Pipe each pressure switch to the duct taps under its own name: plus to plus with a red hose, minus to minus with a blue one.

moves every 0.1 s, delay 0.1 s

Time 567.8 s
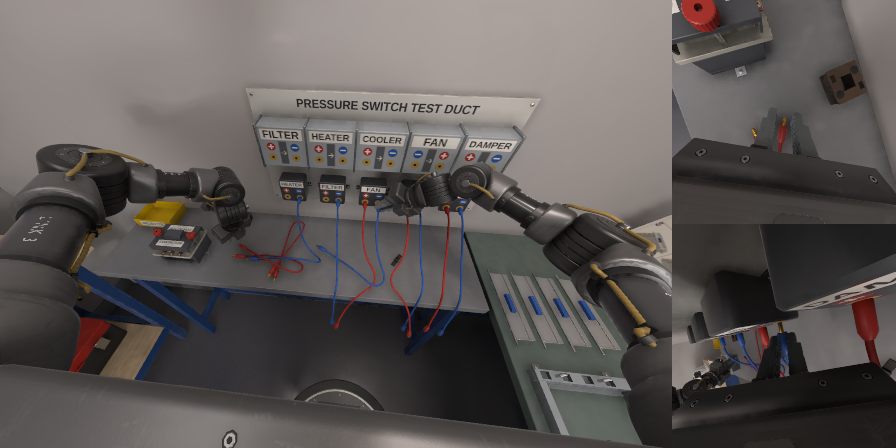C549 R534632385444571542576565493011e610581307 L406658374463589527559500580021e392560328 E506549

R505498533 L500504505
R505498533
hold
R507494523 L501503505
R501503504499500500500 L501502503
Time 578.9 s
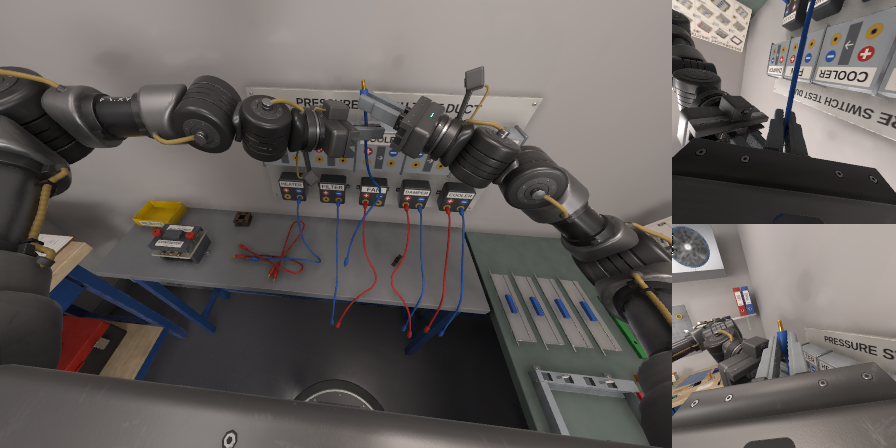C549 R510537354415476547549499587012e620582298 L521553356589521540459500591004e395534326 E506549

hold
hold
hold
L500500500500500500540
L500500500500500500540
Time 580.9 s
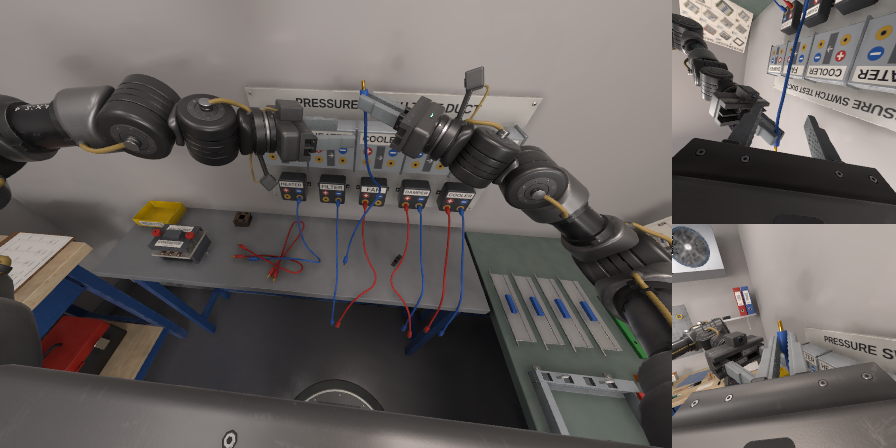C549 R510537353415477547549499587012e620582298 L500550349589521540459499591060e375534313 E506549

R509501466496498501500 L434521498505498515500e458504452
R517504459488494501500 L435527499507498520500
R529509461475488501500 L437530499508499523500
R535521467464485501500 L438533499507500525500
R533537473457487499500e540474459 L439537500506501526500
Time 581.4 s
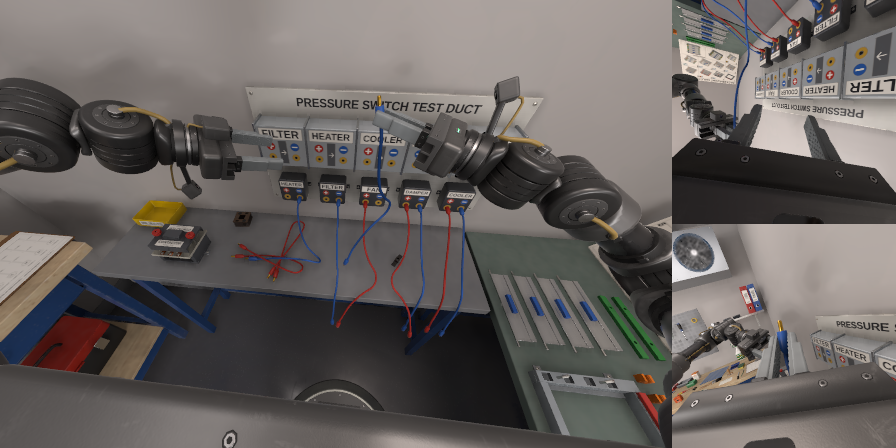C549 R516538338412483544542515589012e632578289 L467561348580539545459480589060e354537290 E506549

R525551481455491498500e528484466 L441542501506502527500
R517562491455497497500e518493476 L444546501506503529500
R511569499458503497500 L448550502505504531472
R506573503462508497500 L453553504504505533500
R503575504469512497500 L460556506502506534500e509494518
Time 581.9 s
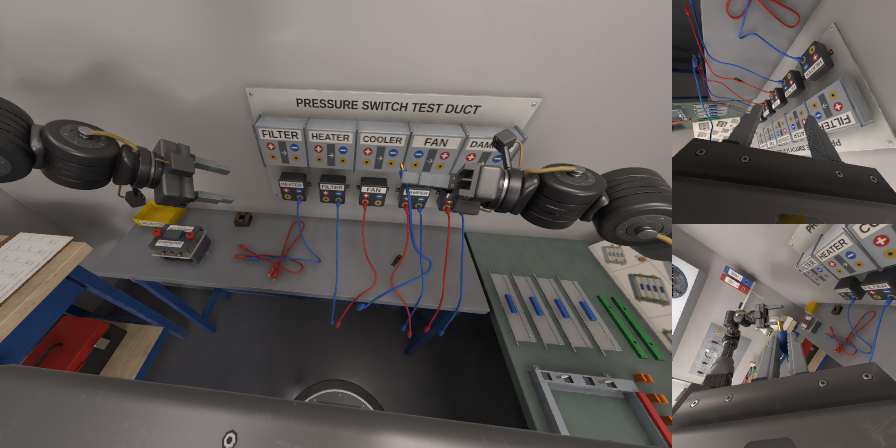C549 R528564330408515535534573559012e644572274 L438582348557566549479454587060e348540279 E506549

R501578503477514497500 L466559508501508535500
R499580502483516496500 L471560511499509536500
R496578502485516494500 L476560513497510535500
R496576507486516490500e482529509 L480560517495510534500e539499557
R498573517487516482500e474517527 L483561520494510533500e549503560
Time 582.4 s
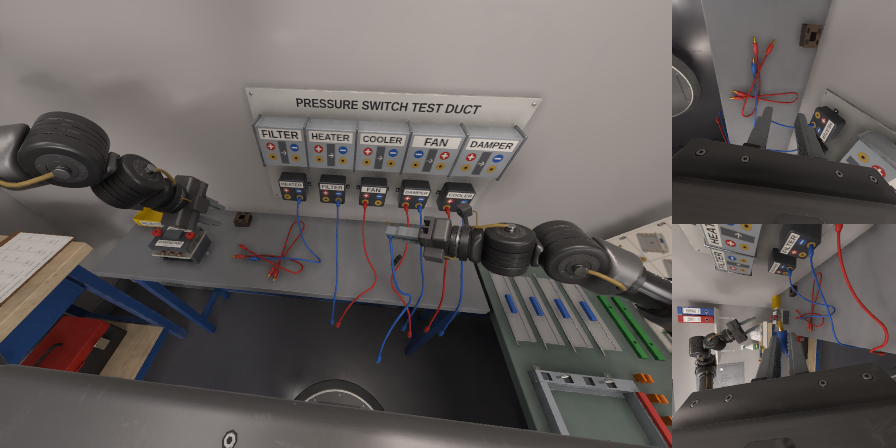C549 R528604331419536546547587515012e640587272 L421611352517588544520453586032e356539294 E506549

R502561535490513478500e468503542 L486560523492511531500e556510560
R507539556494507479500 L489560525490511530500e561518556
R510521569496503484500 L491557525490510527500e562526549
R510510570498501489500 L495552523491508523500e560529540
R508506561499500494500 L497544518493506517500e549527528
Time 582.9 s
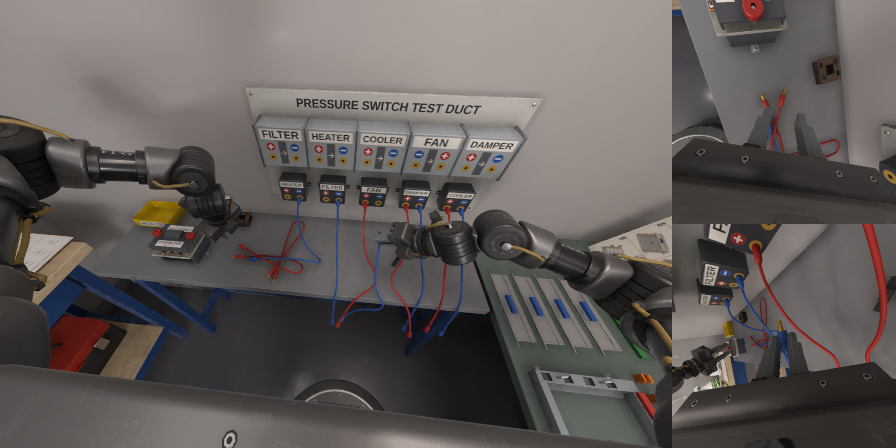C549 R530630352444565552572569493012e626588290 L414641363476592531553485584032e383546321 E506549

R507503550 L498537513496504510500e533525516
R505501537 L499527508
R502500523 L499519503
R500500512 L500511501
R501499506 L501504501
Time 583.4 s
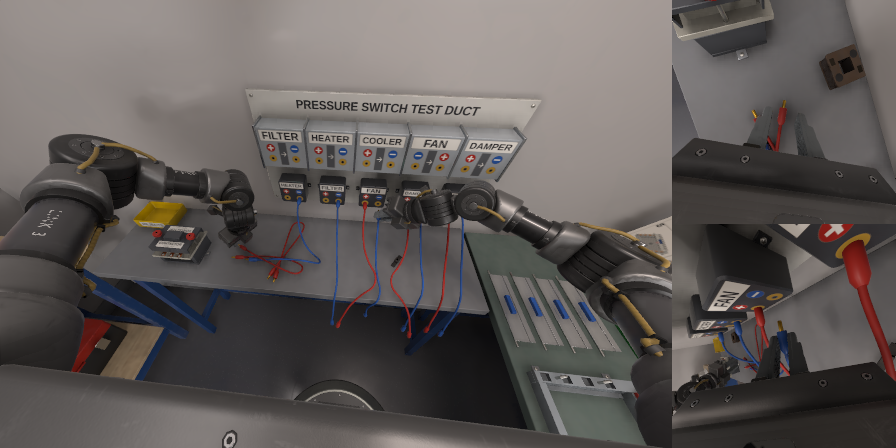C549 R532634375447568551576565492012e616585299 L413659369464589527559500581032e397558328 E506549

hold
hold
hold
hold
hold
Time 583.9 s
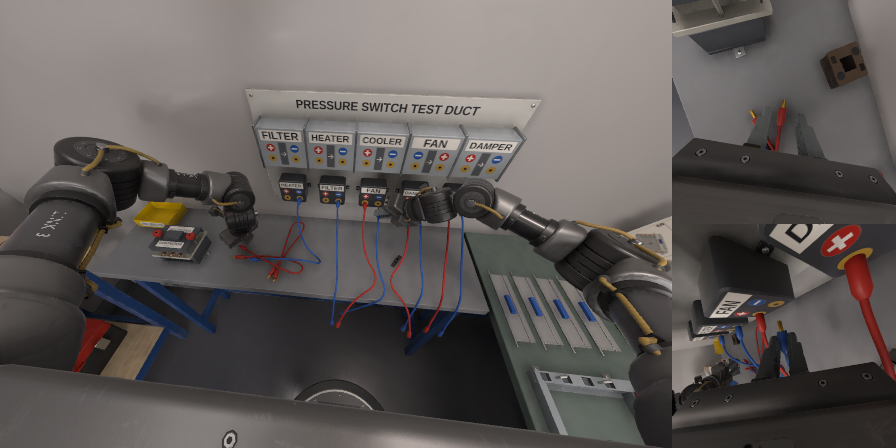C549 R533633377447568551576565492012e616585300 L413660369464589527559499581032e397558329 E506549

hold
L500500500
hold
hold
hold
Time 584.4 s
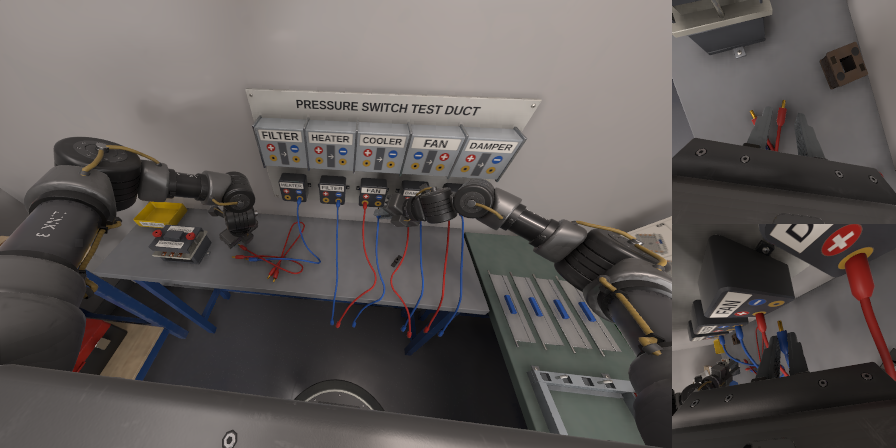C549 R533633377447568551576565492012e616585300 L413660369464589527559499581032e397558329 E506549

hold
hold
hold
hold
hold
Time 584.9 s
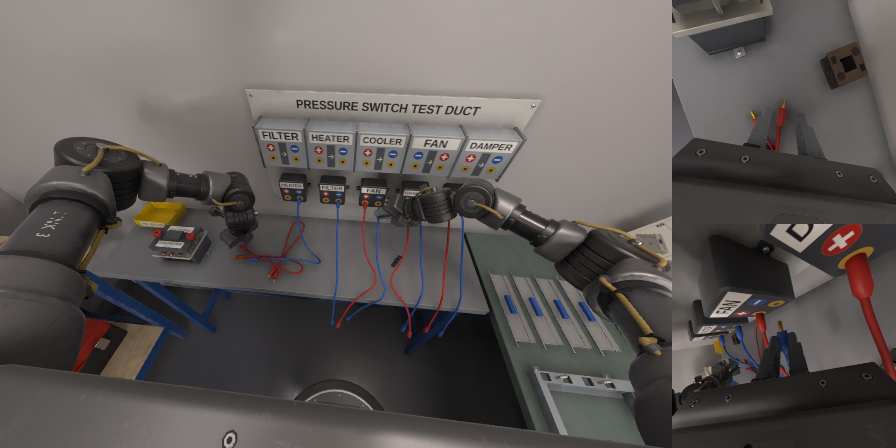C549 R533634377447568551576565492012e616585300 L413660369464589527559499581032e397558329 E506549

hold
hold
hold
hold
hold
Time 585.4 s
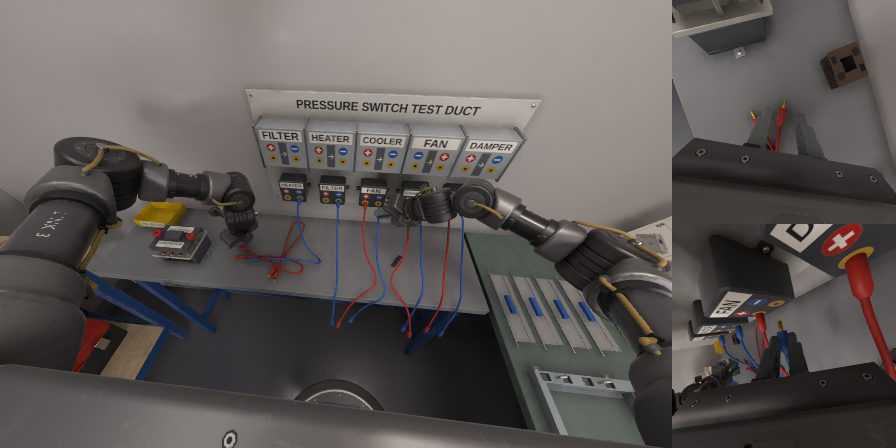C549 R533634377447568551576565492012e616585300 L413660369464589527559499581032e397558329 E506549

hold
hold
hold
hold
hold
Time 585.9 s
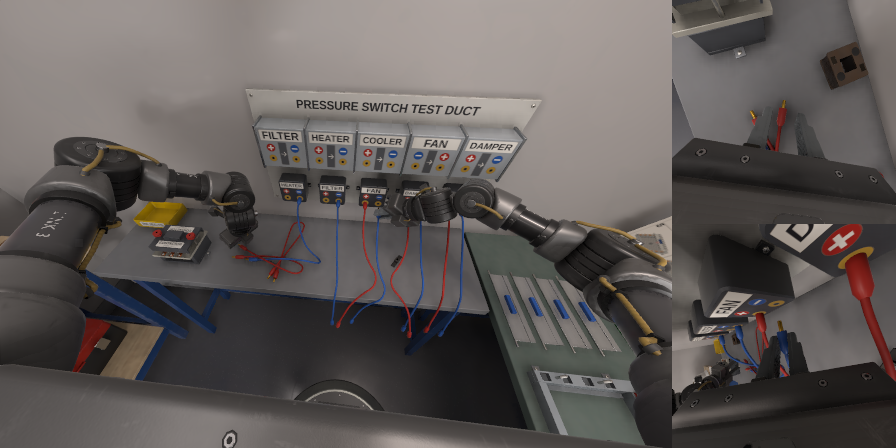C549 R533633377447568551576565492012e616585300 L413660369464589527559499581032e397558329 E506549

hold
R500501506
R501501511
R501501512
R501500510
R501500508
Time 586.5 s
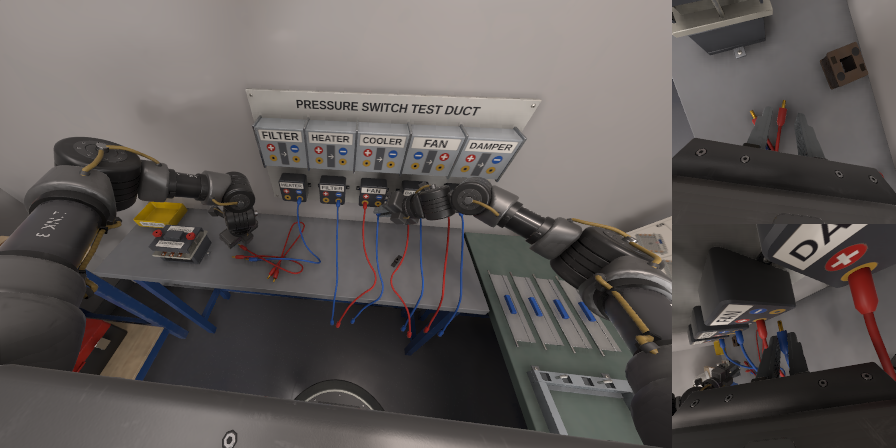C549 R533634380447568551576565492012e614585301 L413660369464589527559499581032e397558329 E506549

R501499506
R501499506
R500499507
R501500508
R501500509
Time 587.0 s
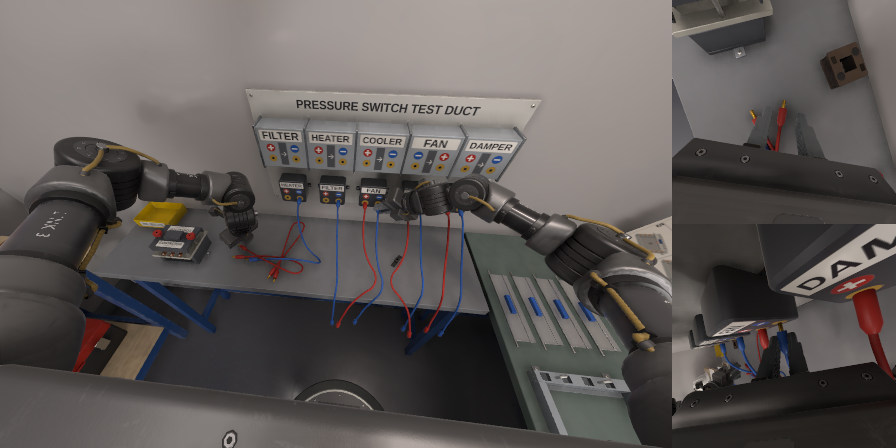C549 R533634384447568551576565492012e612584303 L413660369464589527559499581032e397559329 E506549

hold
hold
R501500505
hold
hold
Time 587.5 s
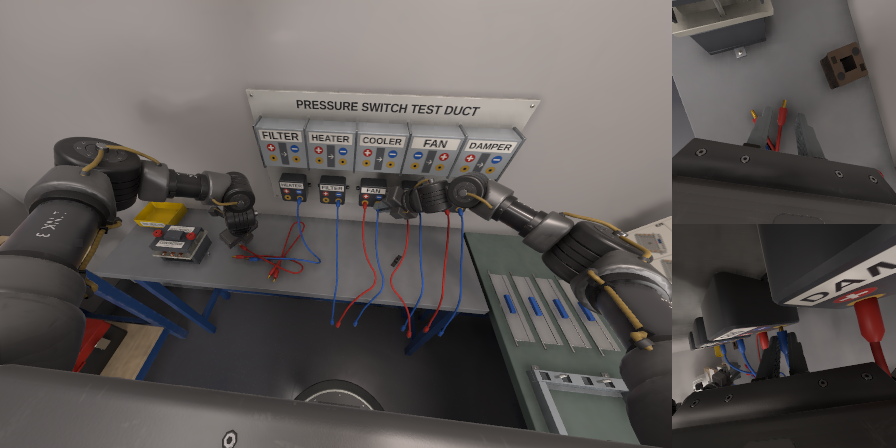C549 R533634385447568550576565492012e611584304 L413660370464589527559499581032e397559329 E506549

L500501501
hold
hold
R501500511
R502500516
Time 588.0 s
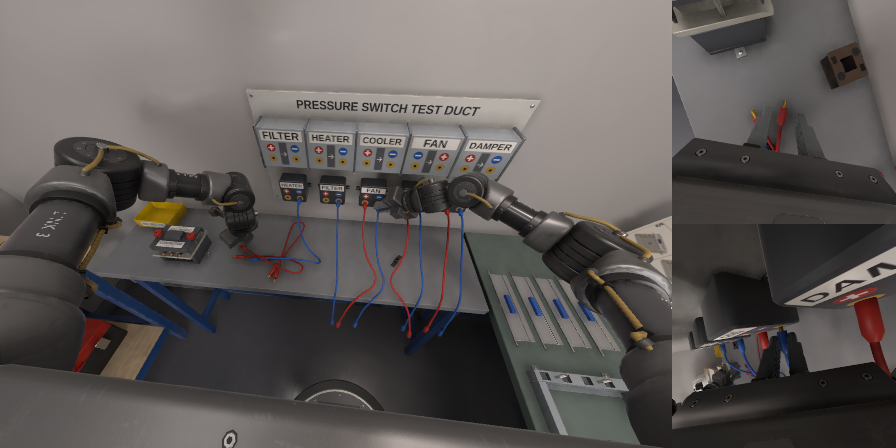C549 R533634385447568550576565492012e611584304 L413660370464589527559499581032e397559329 E506549

R502500521
R503500526
R503500525
R503501527
hold
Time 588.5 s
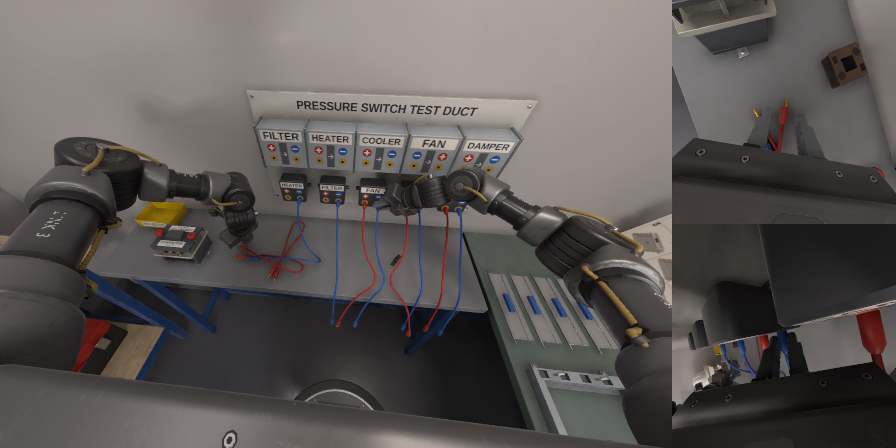C549 R534634389446570547576564493012e608583309 L413659371464589528559499581032e397559331 E506549

R502501526 L500505506
R501501519
R501501511
R500501505
R500501500
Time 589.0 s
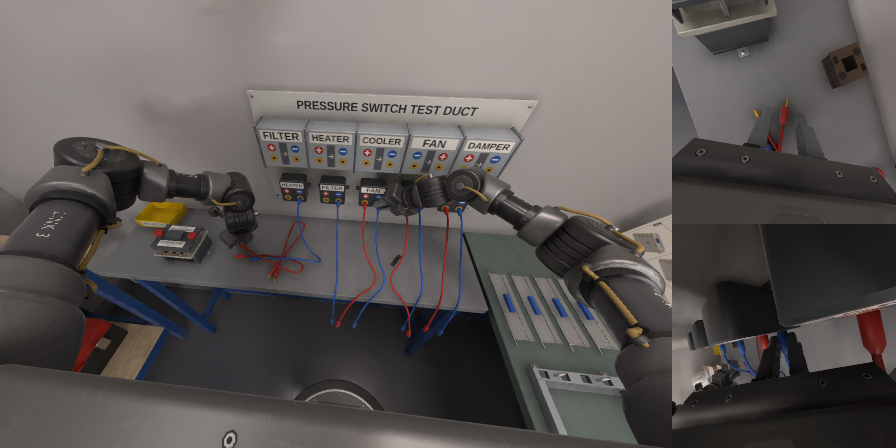C549 R534634388446569548576564492012e609583307 L413659370464589528559499581032e397559330 E506549

R500501500 L500501502
hold
hold
R500500500
hold
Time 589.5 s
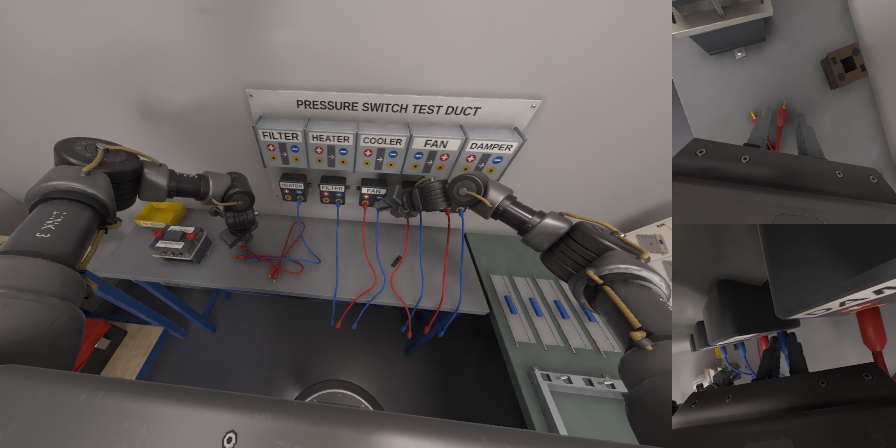C549 R534634386447568550576565492012e611584304 L413660369464589527559499581032e397559329 E506549

R500500500501501500516 L501504500499499500500
L502512499498498500500
R500500499 L502518499498497499500
L501519500
L500517500
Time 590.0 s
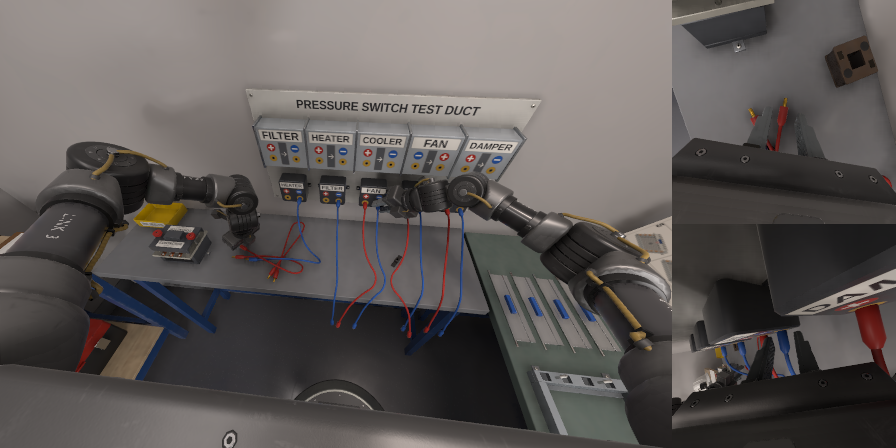C549 R534634386447568551576565492028e611585304 L413664369463590524557501582032e399562329 E506549

L500513500
L500508499
hold
L500501500
L500500500500500500468
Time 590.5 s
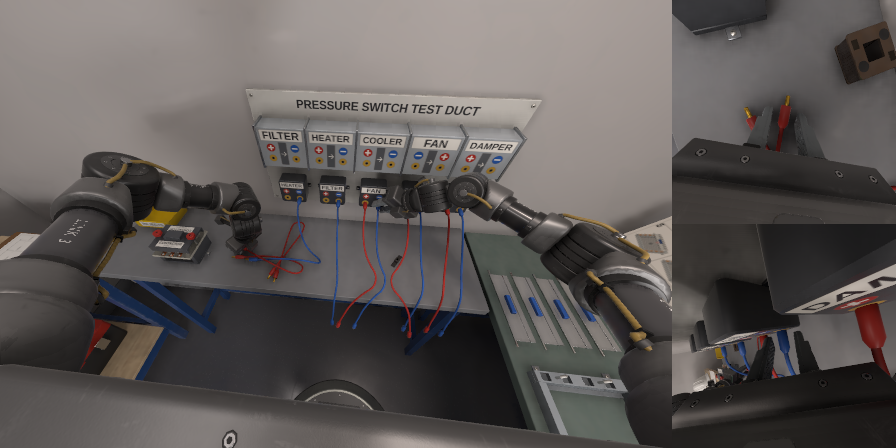C549 R534634386447568551576565492028e611585303 L414670369464590524556501583032e401566329 E506549

hold
hold
R500500500
L500500500
hold
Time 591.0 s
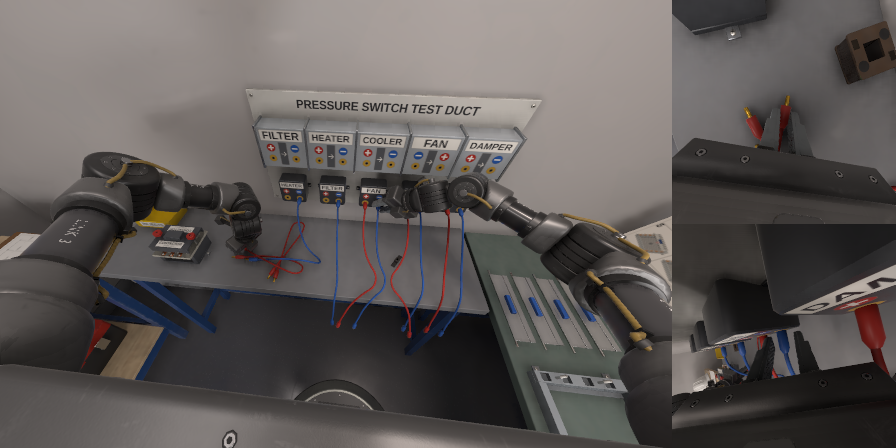C549 R534634386447568551576565492028e611585303 L414670369464590524556501583012e401566329 E506549

hold
hold
R502496497 L500493499500499500500
R505492492500499499500 L501485499501498499500
R510485484502498498500 L506473498503495496500
R513481476506495496500e526490487 L512465496506491492500
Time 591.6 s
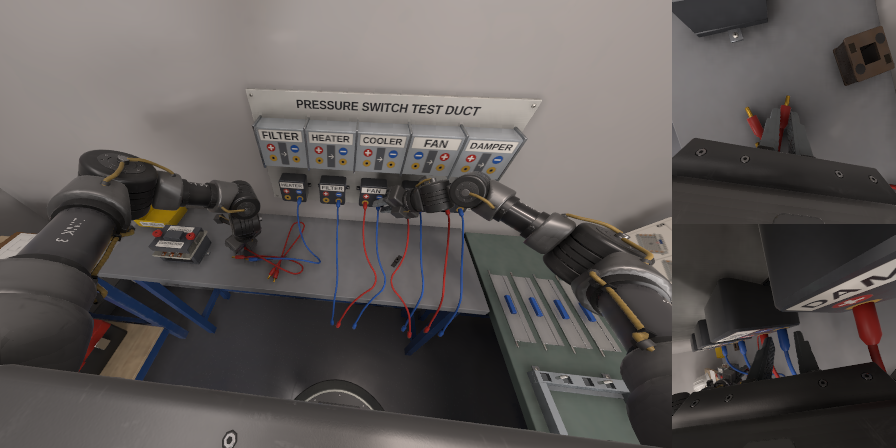C549 R534633384447568551576564493028e613584303 L414667369464590524555500583012e400564329 E506549

R512479467514488491500e533489481 L517463495511481483500
R511479462522482485500 L519466494515471475500
R508480460527478480500 L520469494516464469500
R507483460529477477500 L520471494515462466500
R507486463529478475500 L520473493511462465500e459497473
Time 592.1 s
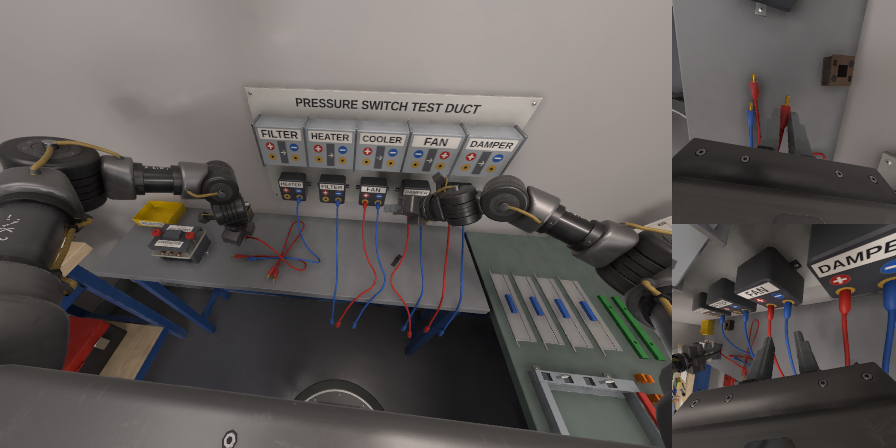C549 R540622369448563558585545527028e627579293 L422649367483593532516470594012e385555323 E506549

R509489468529479473508 L521475494508463464500e464498473
R511494474528480471500 L521475495504464463500e466504471
R512499479528481469500 L521476495501465462500e468508470
R513504483527482468500 L520476494498466461500e471506470
R515511484526483466500 L520476494496467460500
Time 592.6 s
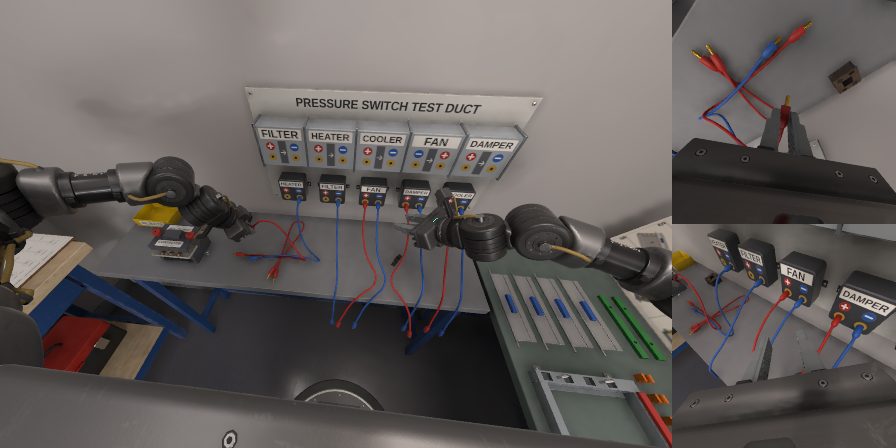C549 R545617353454555570574480564036e637578281 L432636364517588544437475574012e367556309 E506549

R517516483523484465500 L519476494493469460500
R517519481521486465500 L519477494490472461500
R517521479518487467500 L518478495488475463500
R516524477516489469500 L517478496487478466500
R515525475514490471500 L516479496486480467500
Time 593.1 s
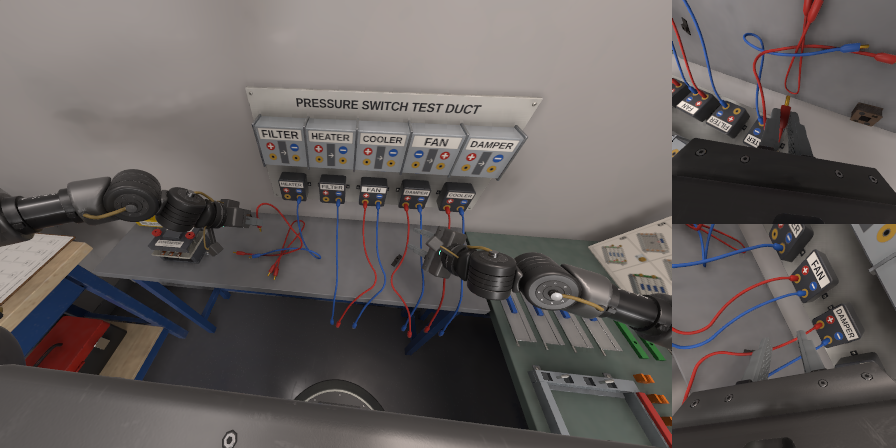C549 R553625344465550579526424560036e642589267 L442624361547573550412537529012e356559295 E506549

R516528473512491471500 L515478496484482467500
R517528471511491470500e492535456 L515478495483483467500
R517531468511491469500e488536453 L516475495480484465500
R518534465510491468500 L517473495478485464500
R518537463509491466500 L517469496475486462500
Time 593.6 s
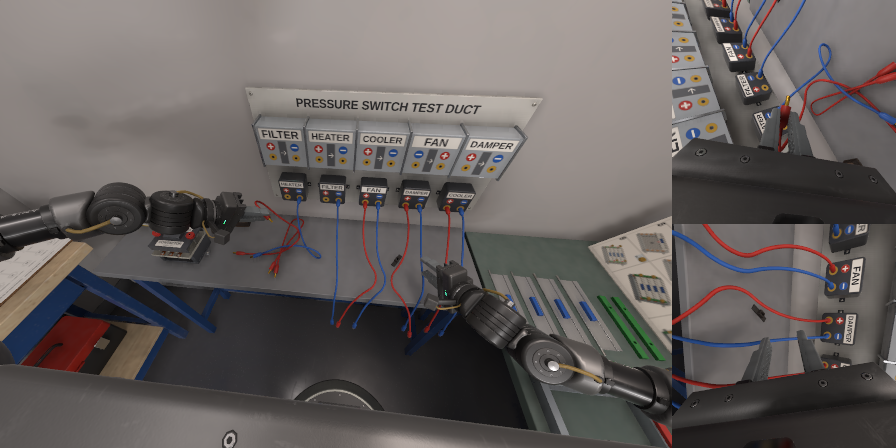C549 R561639329476548584473413542036e640606245 L450613358569553550446583486012e352563288 E506549

R518539460507491464500 L518465495472488461500e498503495
R517540459506491463500 L518461495469491461500e498501497
R515541458505491463500 L517457495468494461500e500502499
R513543461503490462500 L517452495467497462500
R512545464501490462500 L516447495466500463500
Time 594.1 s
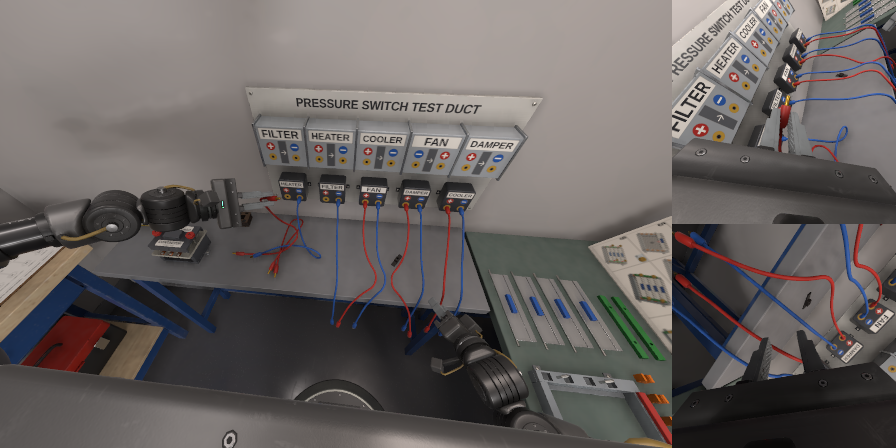C549 R570658309492549587422443525036e631618221 L459594356586524545511577437012e351564286 E506549

R512551471499491463500 L515440496466503465500
R511557479498492466500 L514434496468505468500
R509559490497494475500 L512430497473506474500
R507558499498497487500e482516508 L509429498478506480500e503486509
R506551506 L505435499485504487500e503482508
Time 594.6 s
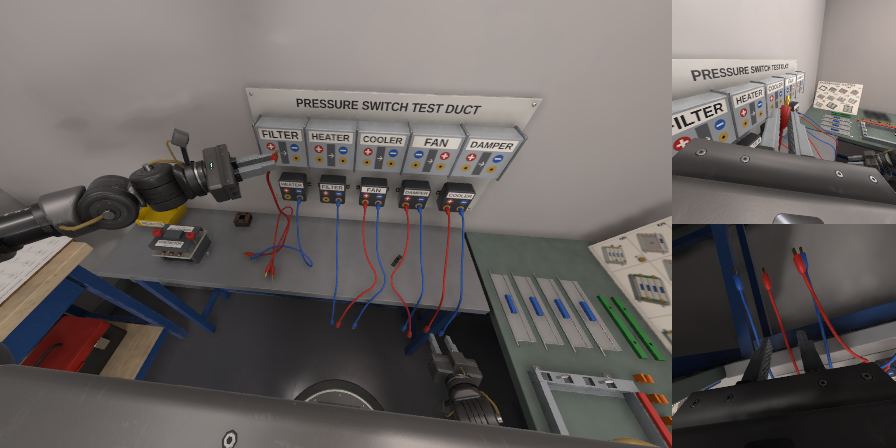C549 R576685296508550586401497511036e620626211 L466564354593495535536517408012e353564288 E506549

R504541509 L503447499493502493500e501483505
R502529508 L501462499
R502517507 L500475499
R500509504 L499486500
R500504502 L500493500
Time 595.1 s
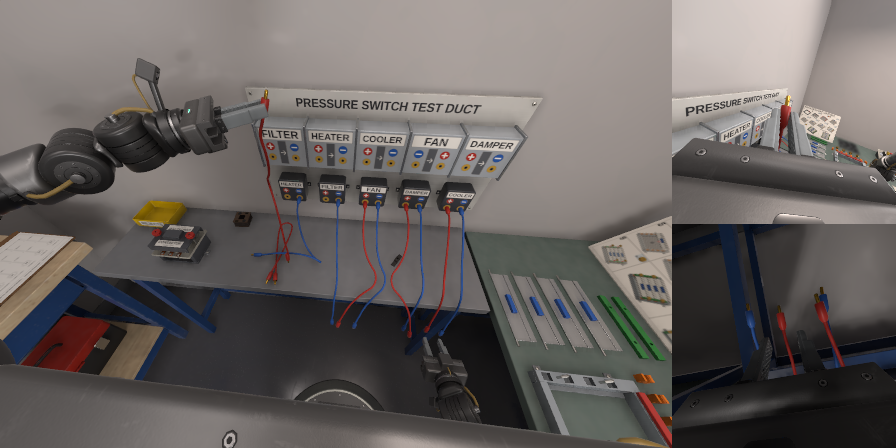C549 R578704300510549586401501511036e613632216 L468539353594488533533500406012e353556291 E506549

hold
hold
L500500500
hold
hold
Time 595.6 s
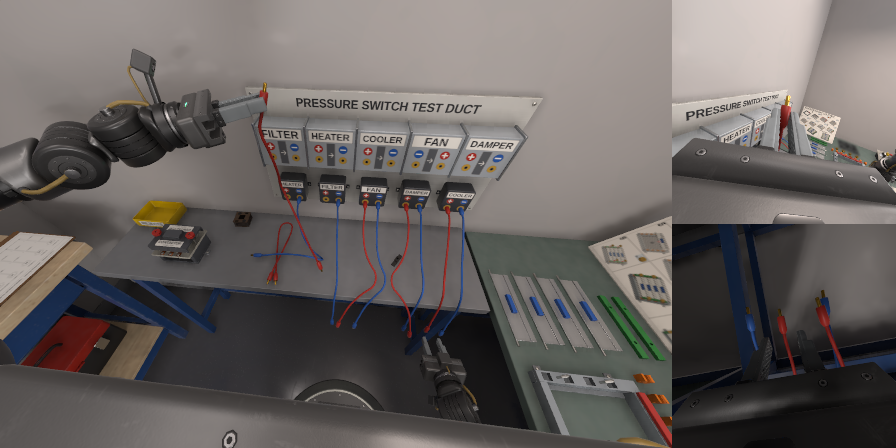C549 R578705300510550586401501511036e613632217 L468538353594487533533500406012e353556291 E506549

hold
hold
hold
hold
hold
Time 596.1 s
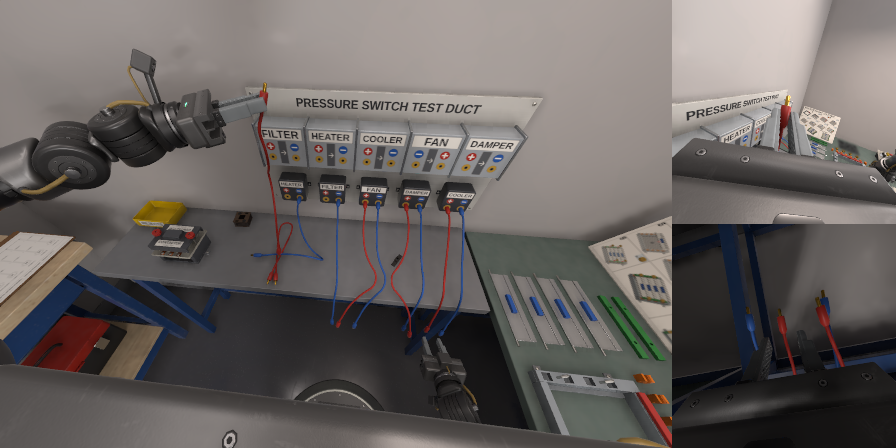C549 R578705300510550586401501511036e613632217 L468538353594488533533500406012e353556291 E506549

hold
hold
hold
hold
hold
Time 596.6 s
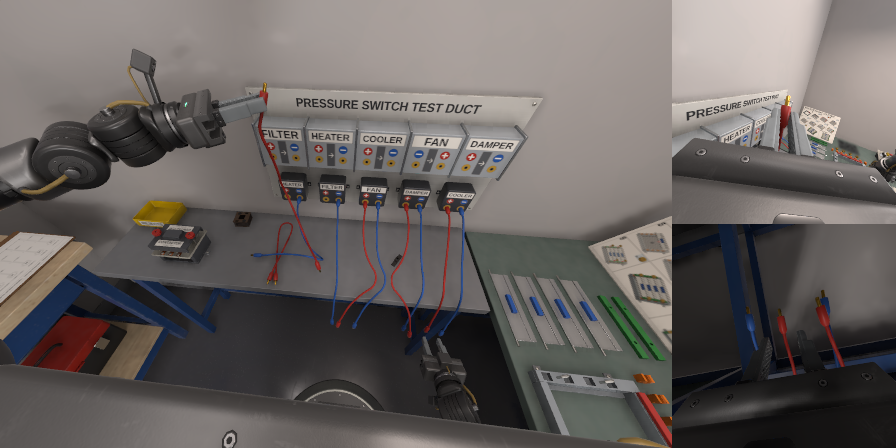C549 R578705300510550586401501511036e613632217 L468538353594488533533500406012e353556291 E506549

hold
hold
hold
hold
hold
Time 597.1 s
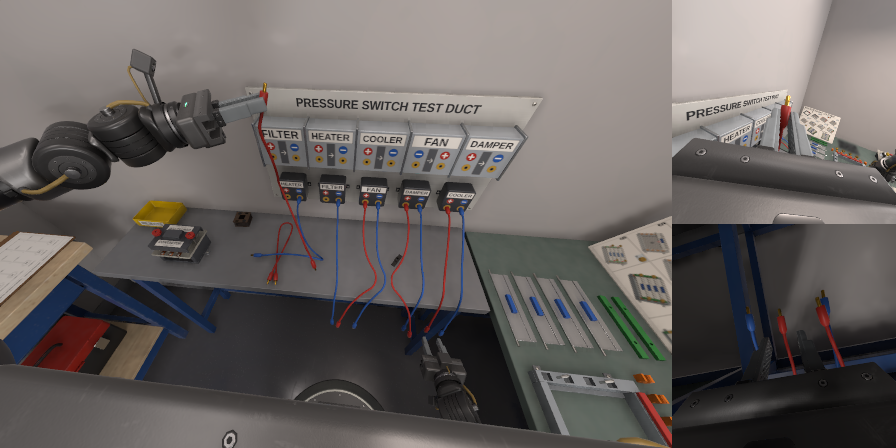C549 R578705300510550586401501511036e613632217 L468538353594488533533500406012e353556291 E506549

hold
hold
hold
hold
hold
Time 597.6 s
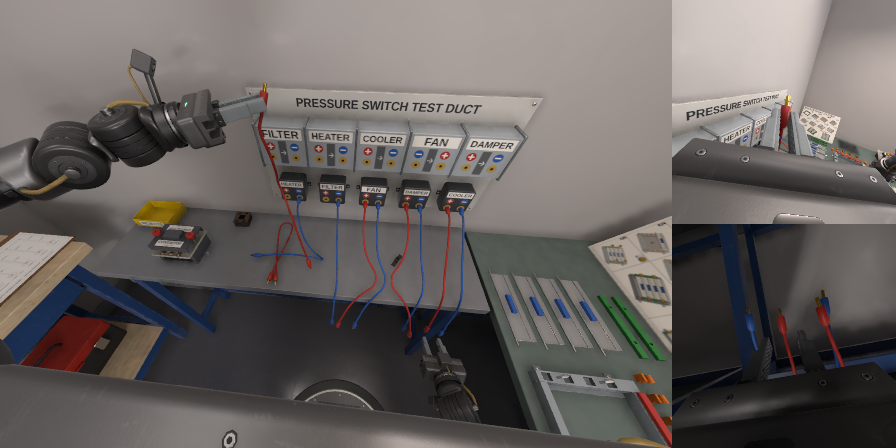C549 R578705300510550586401501511036e613632217 L468538353594488533533500406012e353556291 E506549

hold
hold
hold
hold
hold
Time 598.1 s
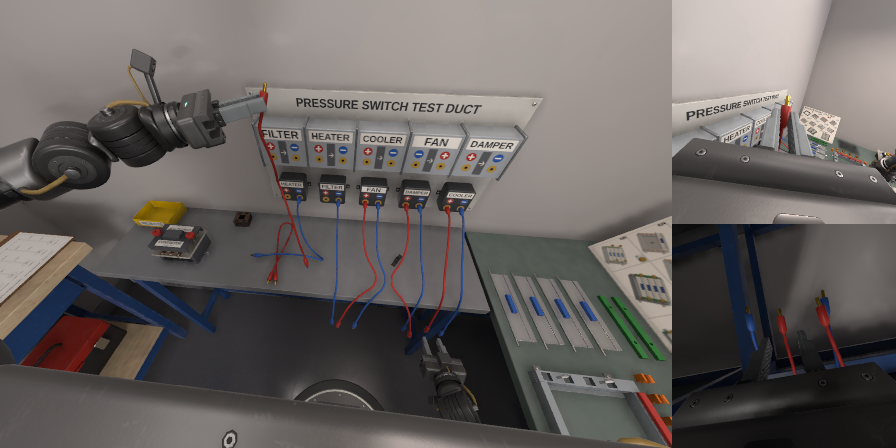C549 R578705300510550586401501511036e613632217 L468538353594488533533500406012e353556291 E506549

hold
hold
hold
hold
hold
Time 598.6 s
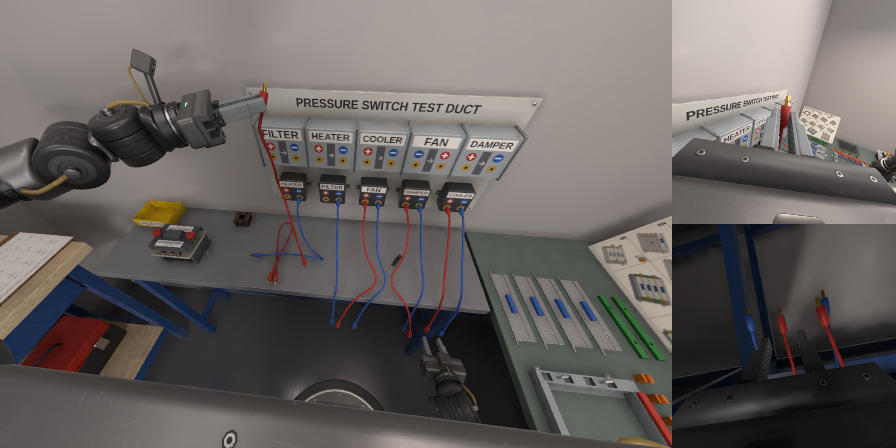C549 R578705300510550586401501511036e613632217 L468538353594488533533500406012e353556291 E506549

hold
hold
hold
hold
hold
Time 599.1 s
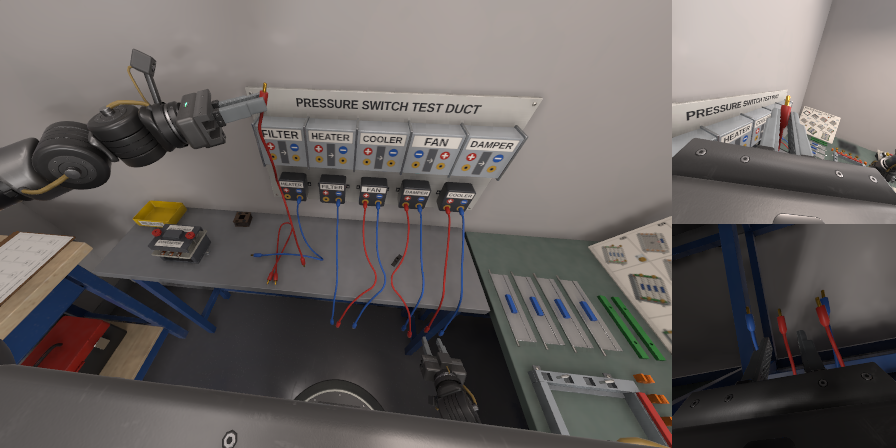C549 R578705300510550586401501511036e613632217 L468538353594488533533500406012e353556291 E506549

hold
hold
hold
hold
hold
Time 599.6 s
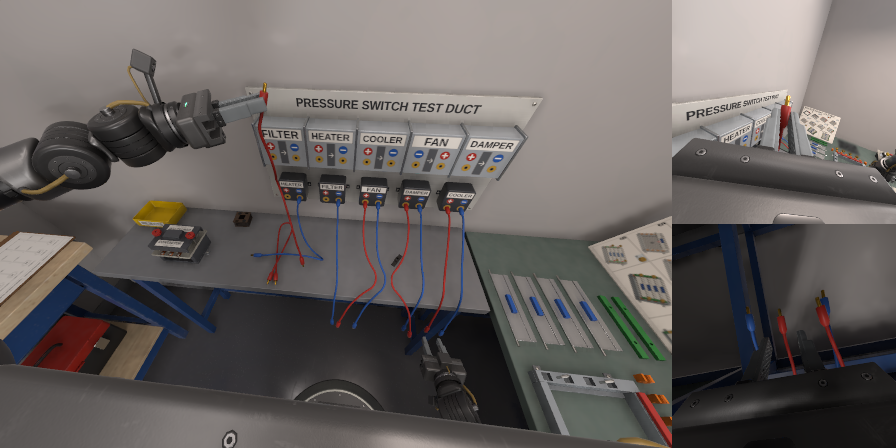C549 R578705300510550586401501511036e613632217 L468538353594488533533500406012e353556291 E506549

hold
hold
hold
hold
hold
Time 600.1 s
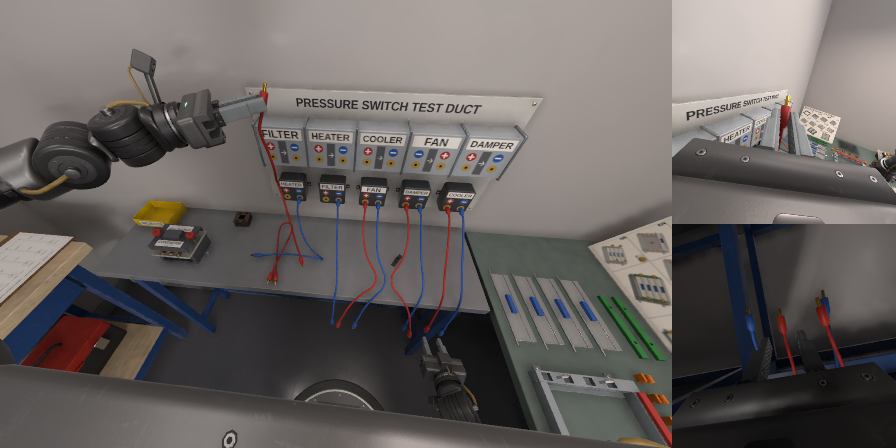C549 R578705300510550586401501511036e613632217 L468538353594488533533500406012e353556291 E506549

hold
R502506510
R504513519499499501500
R504515524
R503514521
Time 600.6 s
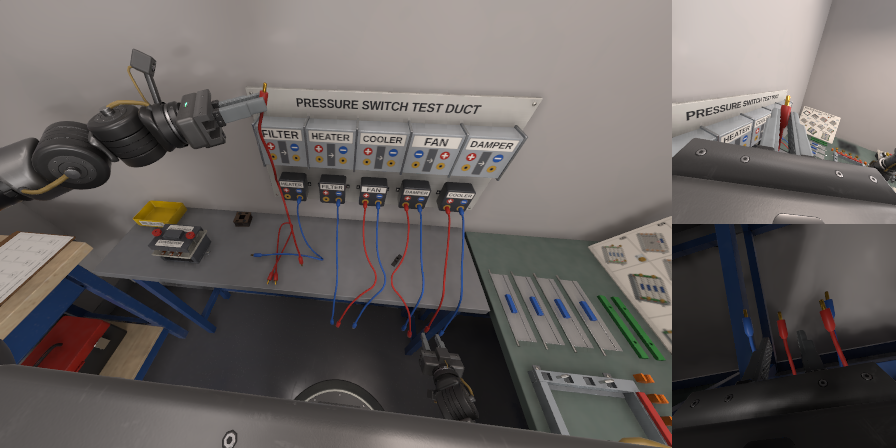C549 R579708305509550586400500510036e613633219 L468538353594488533533500406012e353556291 E506549

R502511517
R502507512
R500504506
R500501503
hold
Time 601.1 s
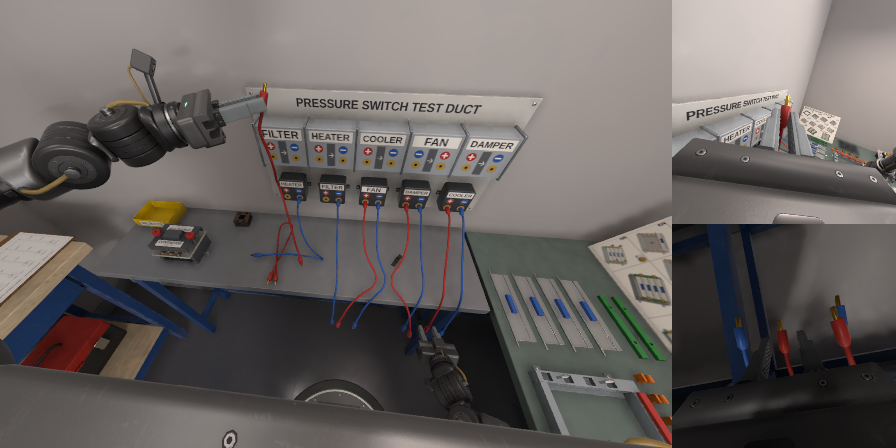C549 R580712312508551586400500510036e610635225 L468538353594488533533500406012e353556291 E506549

hold
R500500499500500500464
hold
hold
R500500500
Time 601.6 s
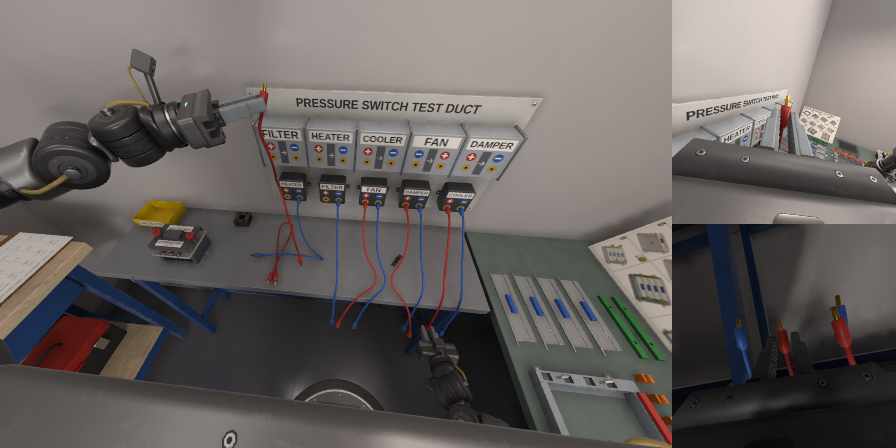C549 R580712312508551586400500510014e610635225 L468538353594488533533500406012e353556291 E506549

hold
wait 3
R500493497 L501500495
R499484494500501500500 L502499489
R499469488500501502500 L504499480499500500500
R498456484500502506500 L506500474496502500500
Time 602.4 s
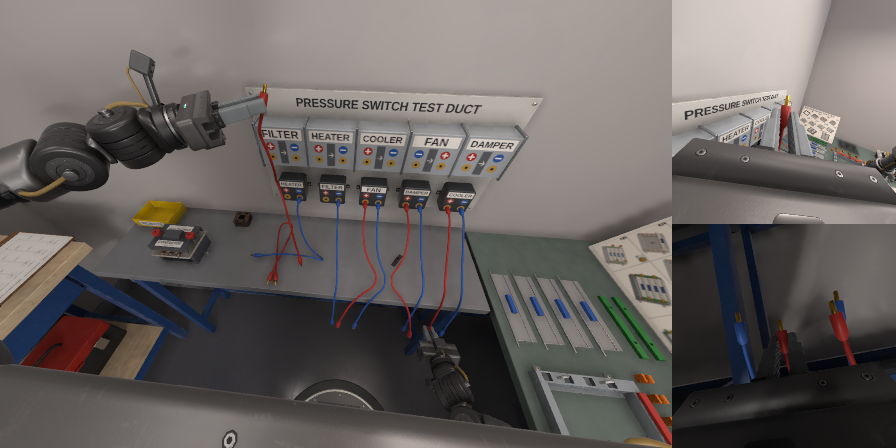C549 R579709311509551586401500510012e612634223 L468538351594488533533500406012e353556290 E506549

R498440483501505516500 L509502471489505500500
R497431485501508526500 L513504472480509501500
R497429492501512535500e539465492 L516514474471511502500
R496433500500514542500 L517525477466511503500
R495442510498515547500 L515538484464508504500
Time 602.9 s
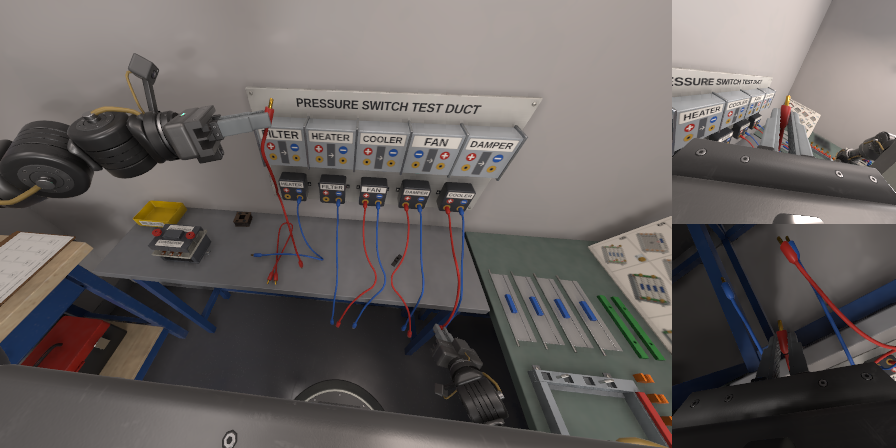C549 R578680304501553585408468521012e628621216 L473540338597496525523475406012e352554289 E506549

R495451518496516549500 L512545490465505505500e506502510
R494458525493516549500 L510551496466501506500e507503511
R492462529491515547500 L508552500469498507500
R490463532489515545500 L506553502472495507500
R488461533488514543500 L504554503475493506500
